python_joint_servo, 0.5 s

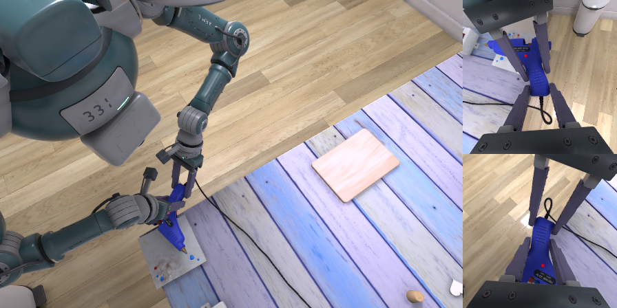R joints 29 34 -75 109 -130 62 -44, 202 -12 74, -6 43 -90, 94 33 9, 39. L joints 29 44 -85 119 -147 48 -10, 194 28 77, 10 -50 -86, -99 -5 -9, 40. Torso joints 643. Camera 503 -77 865, -31 32 -90, 76 65 -3
right.servo_j([0.510, 0.590, -1.312, 1.897, -2.267, 1.080, -0.768])
right.gripper.move(0.039)
left.servo_j([0.503, 0.774, -1.479, 2.071, -2.560, 0.836, -0.182])
left.gripper.move(0.040)
torso.move(0.643)

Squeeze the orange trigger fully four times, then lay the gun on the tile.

right.servo_j([0.510, 0.595, -1.311, 1.898, -2.264, 1.078, -0.771])
right.gripper.move(0.075)
left.servo_j([0.504, 0.781, -1.480, 2.071, -2.557, 0.830, -0.186])
left.gripper.move(0.030)
